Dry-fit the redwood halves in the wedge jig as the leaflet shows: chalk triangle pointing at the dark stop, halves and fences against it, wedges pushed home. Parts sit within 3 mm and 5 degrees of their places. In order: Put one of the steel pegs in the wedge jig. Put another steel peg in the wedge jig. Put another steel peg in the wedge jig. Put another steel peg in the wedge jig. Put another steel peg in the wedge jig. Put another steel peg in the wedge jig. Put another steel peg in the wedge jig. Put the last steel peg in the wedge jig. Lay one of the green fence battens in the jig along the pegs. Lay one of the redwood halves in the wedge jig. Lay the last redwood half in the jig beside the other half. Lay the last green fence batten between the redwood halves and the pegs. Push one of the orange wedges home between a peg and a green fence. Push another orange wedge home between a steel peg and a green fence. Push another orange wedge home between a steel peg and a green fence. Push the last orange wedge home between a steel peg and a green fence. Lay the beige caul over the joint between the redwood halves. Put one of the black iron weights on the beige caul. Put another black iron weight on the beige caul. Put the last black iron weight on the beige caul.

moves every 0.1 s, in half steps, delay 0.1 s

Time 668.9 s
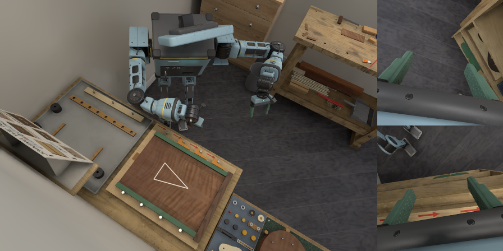C561 R531791419511597523591500459090e453753432 L630785441512591460405500470090e650742539

B458470541
B465476534
B475483525
B488492513
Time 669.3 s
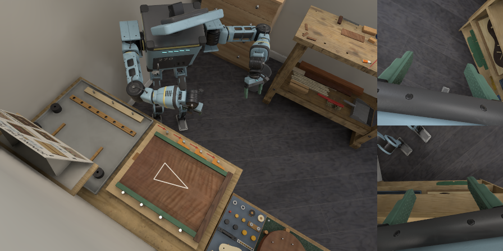C561 R529791439508597524595499470090e451753441 L625784472517591461409500459090e635742569

hold
hold
hold
hold
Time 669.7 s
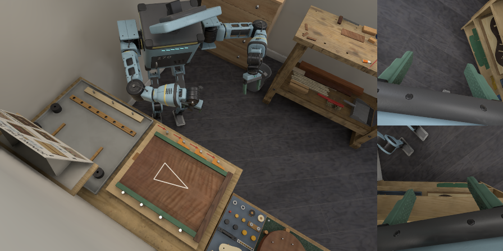C561 R530791440508597524596500471090e451753441 L625785474517591462409500457090e635742569

hold
hold
hold
R466500490499486502500
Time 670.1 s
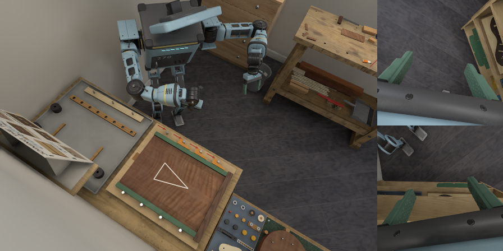C561 R530791440508597524596499471090e451753441 L625785474517591462409500457090e635742569

R429500481499470502500
R398500470498460503500e424482485
R381500467498452503500e407460486
R376500464498448503500e403458493
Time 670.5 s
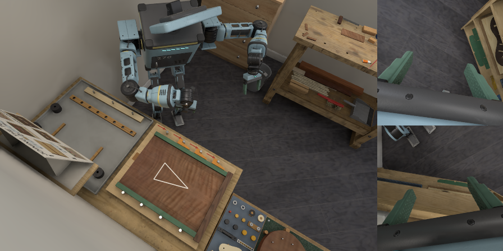C561 R513791436500597523600501495090e436749438 L625785474517591462409500457090e635742570

R376500464497448505500e407462500
R376500464497448505500e411468505
R374500463498448506500e413468511
R374500463498448506500e413468518
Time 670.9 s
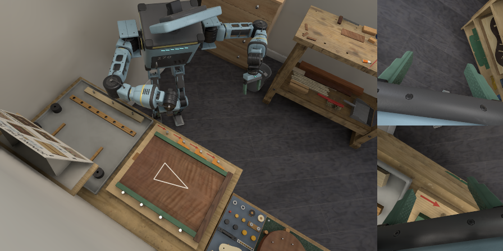C561 R486791428489598519594504534090e415742439 L625785475517591462409500457090e635743570

R374498463498448506500e417476523
R376502464498448506500e419490527
R377502462499448509500e424496530
R377502462498448511500e426496534
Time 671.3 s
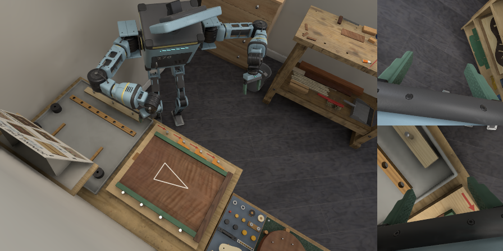C561 R458792419479597511573508568090e397739445 L625785475517591462409500457090e635742570

R377502462498446511500e429496538
R375504461499446513500e431500541
R377500459498448515500e433498545
R377504459499448516500e437500547
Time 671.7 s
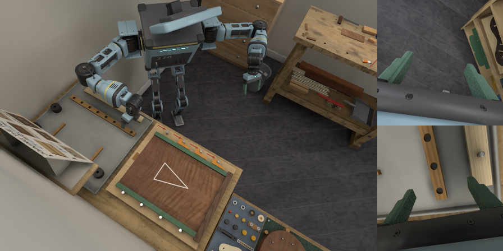C561 R431792411468595499540515591090e381738455 L625785475517591462409500457090e635742570

R377504459501446517500e440504550
R378500460498446518500e442504553
R378502460497446519500e446506555
R379504459498446522500
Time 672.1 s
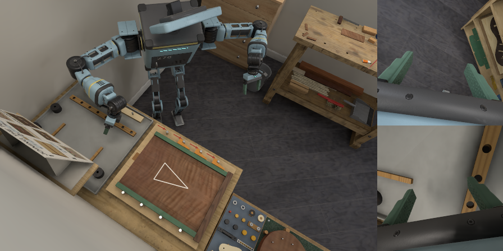C561 R403793402460590483499518598090e369739466 L625785474517591462409500457090e635743570

R378504458498446522500
R378504458498446522500
R379504459497448524500
R379504459497446524500
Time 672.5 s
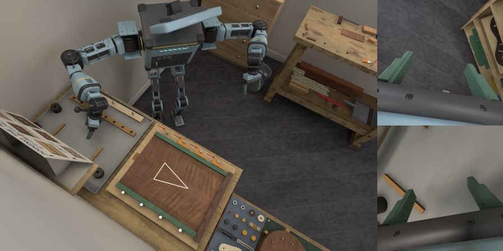C561 R376793393456582465457515589090e359742479 L625785474517591462409500458090e635743570

R380504457495446523500
R382504458495446523500
R388504460495448523500
R406502466495456518500
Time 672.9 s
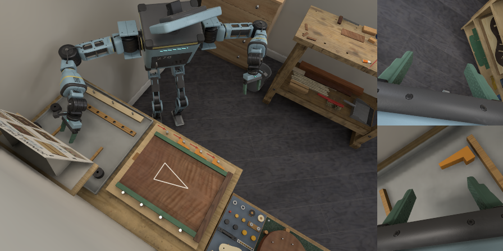C561 R350795384460574446424506564090e354744489 L625785475517591462409500457090e635743570

R429500474498468515500
R463500484497482508500
R491500492
hold
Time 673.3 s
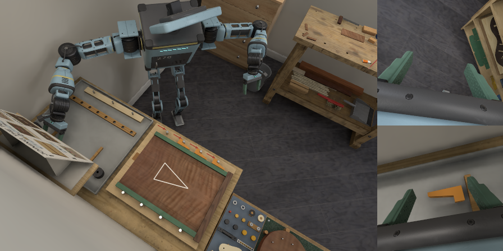C561 R338795379466570437412500548090e354744490 L625785474517591462410500457090e635743570

hold
hold
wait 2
R503500499
hold
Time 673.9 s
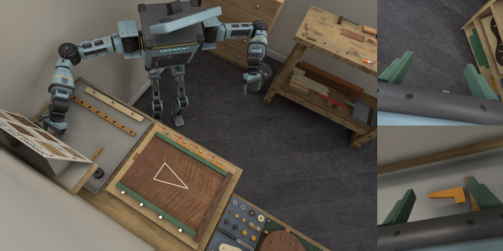C561 R338795379466569437412500548090e354744490 L625785474517591462409500457090e635743570

hold
hold
R497522498
R495544497
R495550497
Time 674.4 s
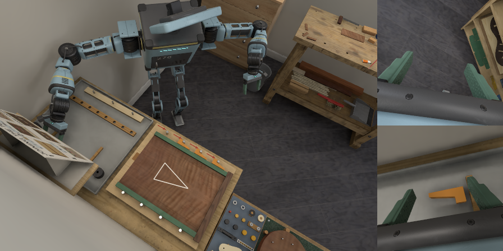C561 R337798379466569437412500548090e354745489 L625785475517591462409500457090e635743570

R495544497
R497536498
R500528500
R507514497
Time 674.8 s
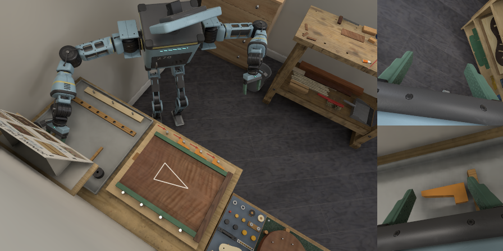C561 R337807378466569437412500548090e355746487 L625785474517591462409500457090e635743570

R512506496
R509506501
R500510507
R497512508
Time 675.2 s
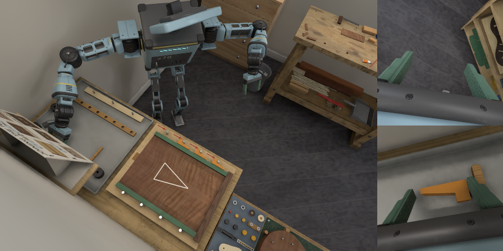C561 R338809378466569437412500548090e355747486 L625785474517591462409500457090e635743570

R499510502500500500460
R500504500500500500460
R500500500500500500460
R500500500500500500490
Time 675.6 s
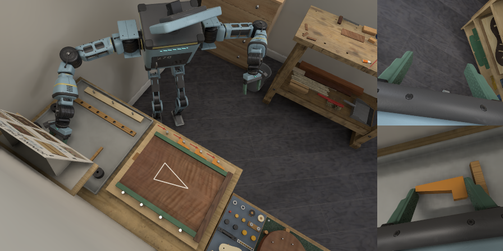C561 R338811379466569437412500548079e355747486 L625785474517591462409500457090e635743570

R500496500500500500490
R500472500500500500490
R504444500
R530434505
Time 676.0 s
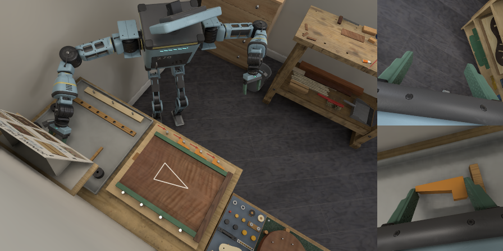C561 R338805379466569437412500548079e355746488 L625785474518591462409500457090e635743570

R560440510
R591462513
R612486517
R621496518
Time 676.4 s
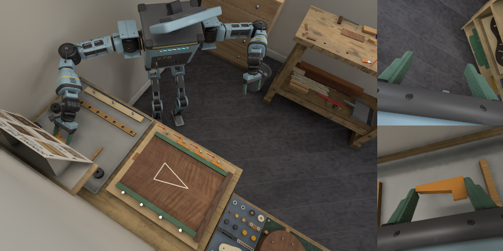C561 R357796382466569437412500548079e354745490 L625785475518591462410500457090e635743570

R621496518e511494471
R620496520500502500500e516488460
R621496518e525494454
R623498519e529498447
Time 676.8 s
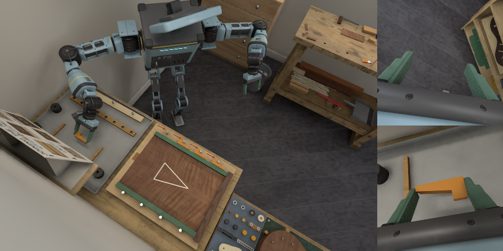C561 R384795386465569437413500549079e358744482 L625785475518591462410500457090e635742570

R622500521e535494442
R620498520
R621498518
R623500519
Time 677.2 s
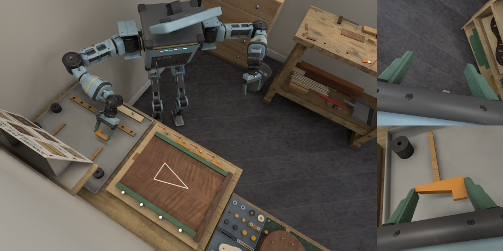C561 R411794391465569437413500549079e367743468 L625785475518591462410500457090e635743569

R620502520
R620502520
R622502521500502500500e589498431
R622502521e599498435
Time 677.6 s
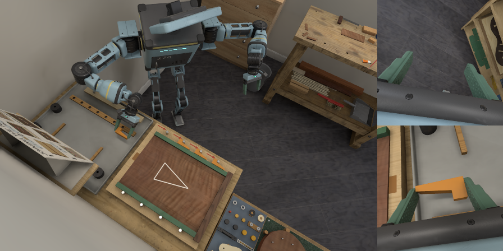C561 R437795395465569437413500549079e384743452 L625785475518591462410500457090e635742570

R620504520e602502444
R620506520e607508452
R622502521e611508459
R619506521e610510468
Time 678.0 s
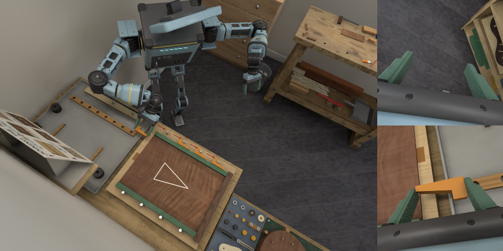C561 R464796400464569437413500550079e408744441 L625785475518591462410500457090e635742570

R616504519501500498500e617486477
R598502517e603464487
R572500513500500500500e576472496
R538502508e540490500
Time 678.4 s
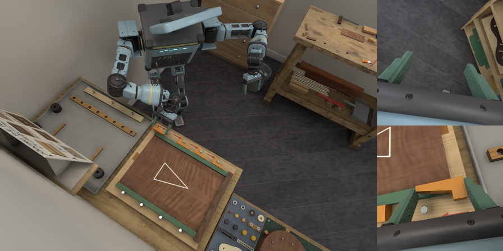C561 R486796404464569438413500550079e430740438 L625785475517591462410500457090e635742570

R511502502
hold
hold
hold
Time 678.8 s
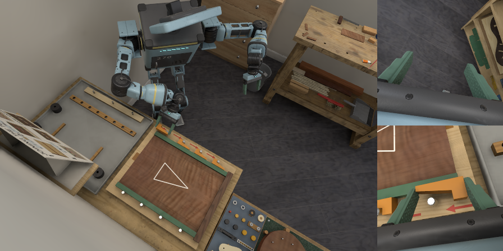C561 R487796404464570438413500550079e432740438 L625785475517591462409500457090e635742570

hold
hold
R497500501
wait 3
R503518499
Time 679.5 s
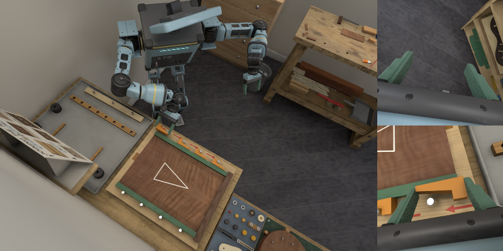C561 R487796404464570438413500550079e431740438 L625785474517591462409500457090e635742570

R506536499
R504542500
R504534498
R513522491
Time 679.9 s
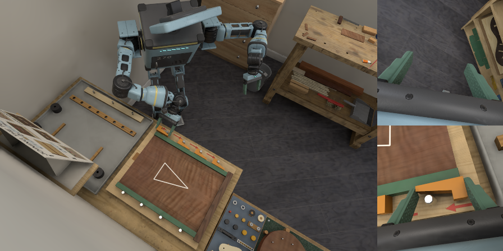C561 R488804404464570438413500550079e433744438 L625785474517591462410500457090e635742570

R522506483
R524500485
R519500489
R516500489
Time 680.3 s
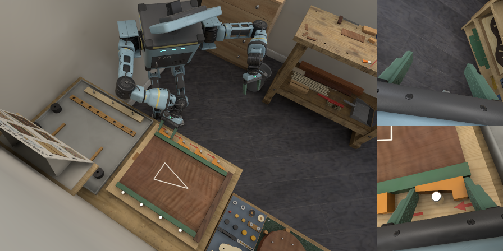C561 R492805401464570438413500550079e438745438 L625785474517591462410500457090e635742570

R515500491
R517500487
R519500489
R513500491
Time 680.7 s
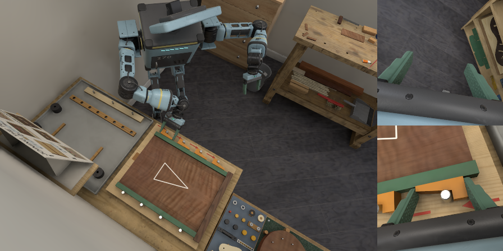C561 R494805399463570438414499550079e441746439 L625785475518591462409500457090e635742569

hold
hold
R506500494
R501500498499500497511
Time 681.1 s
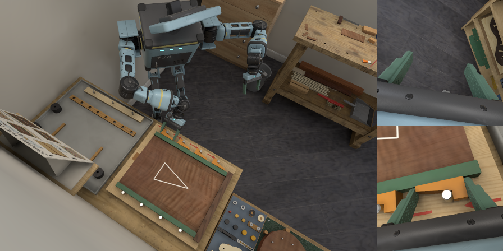C561 R494805399463570438414499550079e441746439 L625785475518591462409500457090e635742570

R501500498
hold
hold
R497494501
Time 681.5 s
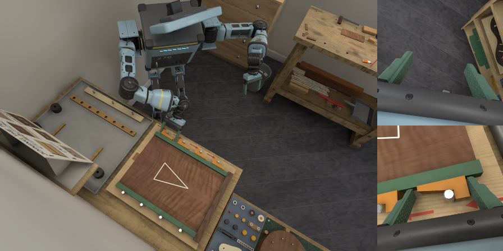C561 R495805399464570438414500550090e440746438 L625785475517591462410500457090e635742570

R500474500
R500450500
R500430500e493456500
R500422500e494450501
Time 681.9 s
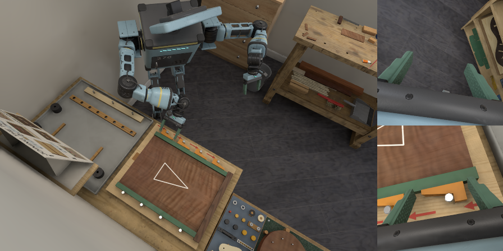C561 R495795399464570438414500550090e439740438 L625785474517591462410500457090e635742570

R502428501e493456503
R500446500e498462503
R498470499e498472503
hold
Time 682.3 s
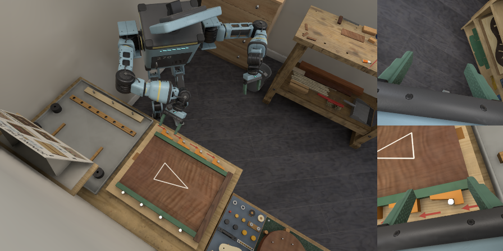C561 R495783399464570438413500550090e438732439 L625785475517591462409500457090e635742570

R500500500
hold
hold
B500501496
B501503489
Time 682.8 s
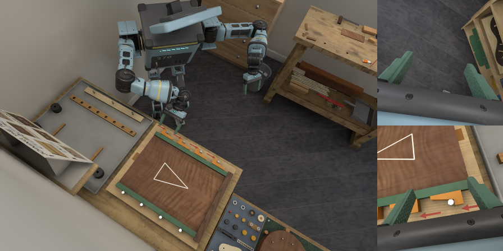C561 R494783399464570438414500550090e438732439 L625785474517591462409500458090e635742569

B501505481
B501507474
B501510467
B502512460
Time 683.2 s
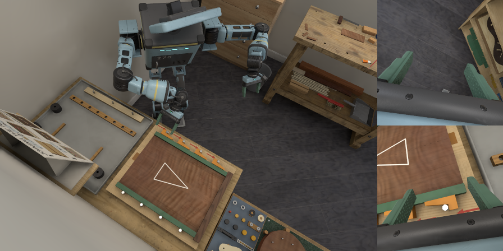C561 R487783399460570441417500556090e433732444 L622785466515591461407500464090e639742558

B502513453
B503514447
B503516441
B503517436
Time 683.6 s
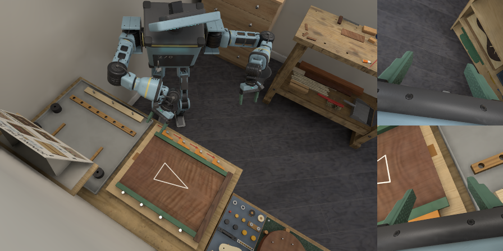C561 R470783402452570447426500568090e422732454 L614785447509591459402500478090e644742534

B503518431
B504520427
B504521424
B504521422
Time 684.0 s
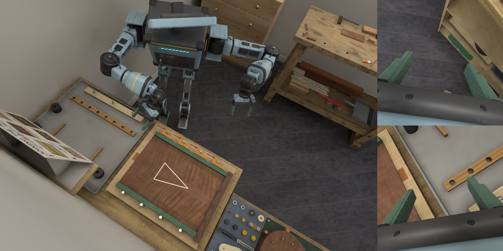C561 R446783409441570459443500582090e411732472 L596785423500591458400500499090e645742500

B504522420
B505522419
B505522418
B505522418
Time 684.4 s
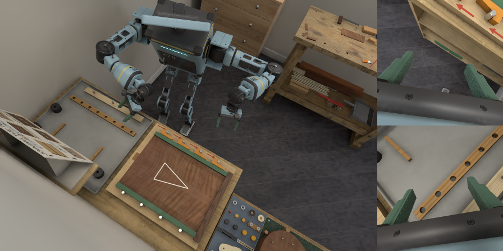C561 R423783424433570474464500593090e403732493 L571785400490591460403500524090e637742463

B504522419
B504522421
B504521423
B504520426
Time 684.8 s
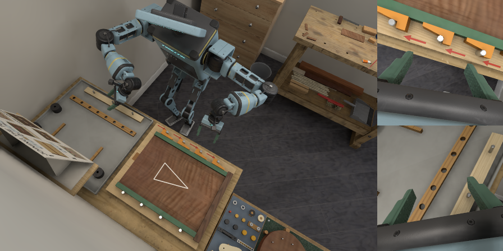C561 R403783444429570492489500599090e401732516 L541785385480591463412500547090e621742430

B504519430
B503518434
B503516439
B503515445
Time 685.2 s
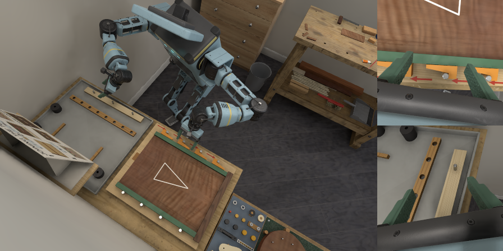C561 R390783465429570507510500600090e404732535 L513785377473591468424500565090e601742405

B502513451
B502511457
B502510464
B501508471
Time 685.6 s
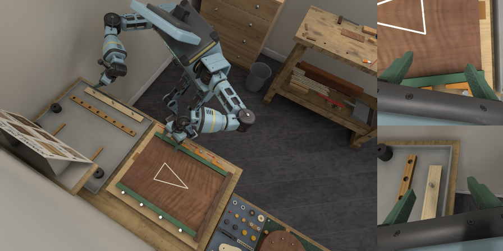C561 R384783480430570517524500597090e407732547 L493785376468591473434500575090e585742392

B500506479
B500504487
B500502494
hold
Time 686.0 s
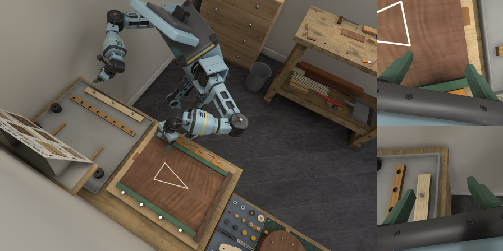C561 R383783487432570521530500595090e409732550 L485785376467591475438500579090e580742388

hold
R512502503500488493500 L475502524500508496460
R524502503501474487500 L450506549501516491460
R526502504501470484500 L427508570503522488460
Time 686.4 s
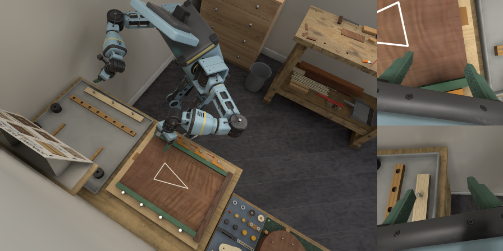C561 R385784487433572517524499597090e408731554 L482785380468592476442501581075e574742385

R527504506501470484500 L415508581504526483460
R529504507502468482500 L412508586504528483471e371488479
R529502507502468482500 L414508587504528483500e371484491
R532500506501468484500 L414508587504528483500e365488504
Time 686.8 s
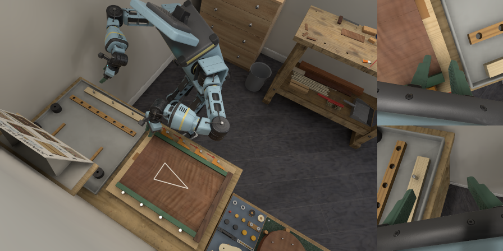C561 R392784488441581501496496600090e406731563 L461788400476596485462505592024e546739381

R532500506499468487500 L411510588504528483500e364490516
R532504506500468488500 L412514586504528483500e370496526
R531504508501468491500 L413514584502528485500e374494538
R532500506500466493500 L413514584504528486500
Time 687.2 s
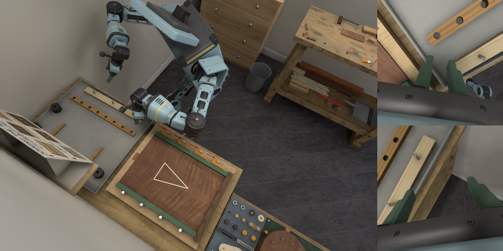C561 R398785490449585489475497597090e406731571 L444790417485599491480506598024e517738386

R532500506499464494500 L414516587505528484500
R531502508498466496500 L415518586504528483500
R531500508497466501500 L413518584502528485500
R533500507496466502500 L415518586504526486500e399506592
